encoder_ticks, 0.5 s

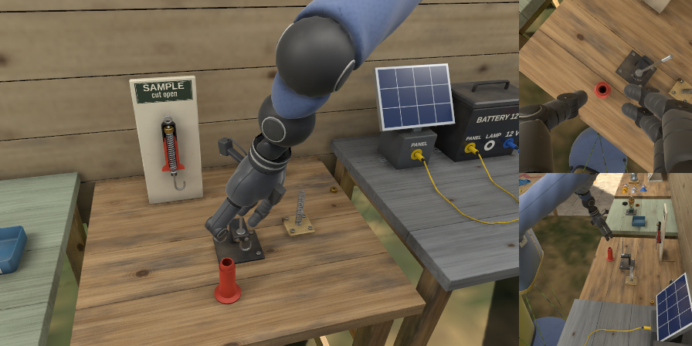R joints 124 -3 -109 119 -60 -1 -81, 575 237 210, 34 14 -93, 39 -92 1, 51, tips 0 -38 176, 15 36 178, -15 36 178. Torso joints 629. Base. Camera 92 446 678, 73 -39 -56, -45 -89 3
3461,2014,810,3405,1370,2035,1127,51,0,-38,176,15,36,178,-15,36,178,629,0,0,2048

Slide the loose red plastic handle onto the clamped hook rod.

3403,1976,756,3372,1396,1977,1117,51,0,-37,177,15,36,178,-15,36,178,628,0,0,2048
